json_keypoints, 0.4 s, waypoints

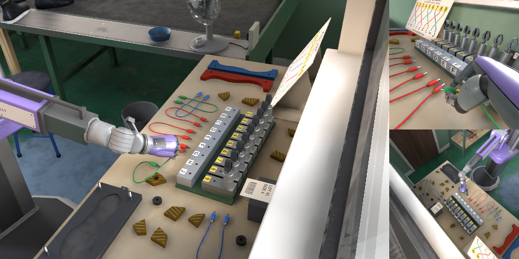R 672 331 51, -17 51 -85, 79 59 19, 0, tips 16 36 121, 16 61 122, 7 32 77, -8 29 69, -17 30 60. Base. Camera 1395 -474 962, -48 63 -61, 81 58 -4
{"arm": {"points": [692.6, 269.9, 152.1, 664.1, 324.8, 48.8, 679.8, 336.5, 52.6], "thumb": [16.1, 35.5, 120.6], "index": [15.9, 61.3, 122.1], "middle": [6.9, 32.2, 76.5], "ring": [-7.8, 28.9, 69.2], "little": [-16.7, 30.1, 60.2]}, "base": [0.0, 0.0, 0.000]}

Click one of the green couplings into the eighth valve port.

{"arm": {"points": [688.4, 274.0, 167.6, 668.0, 322.2, 59.1, 683.2, 334.4, 63.6], "thumb": [17.0, 42.3, 119.7], "index": [16.9, 55.2, 121.1], "middle": [6.9, 32.9, 72.9], "ring": [-7.8, 28.8, 65.2], "little": [-15.8, 31.3, 58.9]}, "base": [-0.1, 0.0, 0.000]}
